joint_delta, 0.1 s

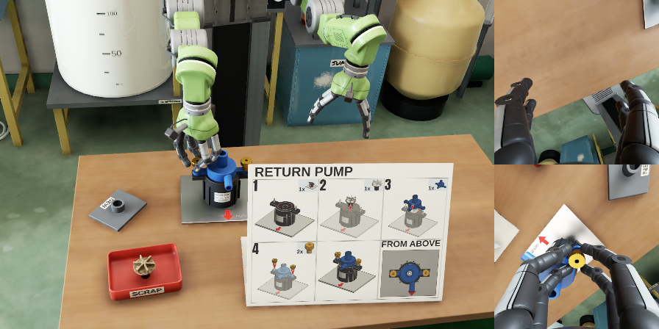R joints 11 14 57 49 76 -165 -148, 569 -297 990, 0 0 -100, -85 -53 0, 12, tips 18 -14 147, 18 13 147, -18 13 147, -18 -14 147. L joints -9 -9 84 40 67 -148 127, 521 102 986, 2 -11 -99, -57 -82 8, 126, tips 18 74 147, 18 -74 147, -18 -74 147, -18 74 147. Torso joints 728. Base. Camera 1517 -556 1833, -70 29 -65, 33 94 5

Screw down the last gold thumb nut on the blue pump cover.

R500499501500499501503498t500503500i500498500m500498500r500503500 B500500500
